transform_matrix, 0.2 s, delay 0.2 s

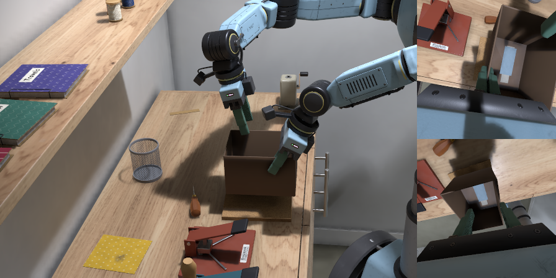R 568 -182 204, -17 17 -97, -71 -70 0, 58. L 578 -64 136, 35 -32 -88, -69 -72 -1, 2. Camera 1312 828 893, -46 -73 -50, -82 56 -7
right matrix: 0.683 -0.710 -0.172 0.568 -0.689 -0.705 0.171 -0.182 -0.242 0.002 -0.970 0.204; gripper: 0.058
left matrix: 0.633 -0.692 0.348 0.578 -0.613 -0.722 -0.322 -0.064 0.474 -0.009 -0.881 0.136; gripper: 0.002

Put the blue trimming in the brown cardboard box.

right matrix: 0.675 -0.715 -0.179 0.567 -0.694 -0.699 0.175 -0.260 -0.250 0.006 -0.968 0.229
left matrix: 0.649 -0.672 0.356 0.594 -0.595 -0.741 -0.312 -0.056 0.473 -0.009 -0.881 0.102; gripper: 0.000
